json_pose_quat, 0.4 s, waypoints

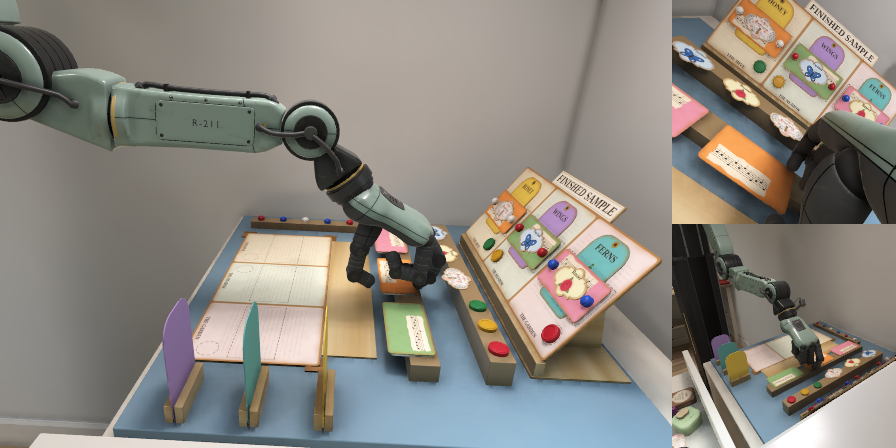R 713 -155 48, 1 -1 -100, 94 -34 1, 34, tips 20 19 135, 21 93 136, 8 52 89, -14 48 80. Camera 440 -684 378, 30 88 -37, 95 -31 4
{"arm": {"position": [0.713, -0.155, 0.048], "rotation": [0.006, 0.817, 0.576, 0.002], "gripper": 0.034, "thumb": [0.020, 0.019, 0.135], "index": [0.021, 0.093, 0.136], "middle": [0.008, 0.052, 0.089], "ring": [-0.014, 0.048, 0.080]}}

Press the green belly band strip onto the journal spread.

{"arm": {"position": [0.722, -0.159, 0.045], "thumb": [0.021, 0.019, 0.134], "index": [0.021, 0.094, 0.135], "middle": [0.008, 0.052, 0.090]}}
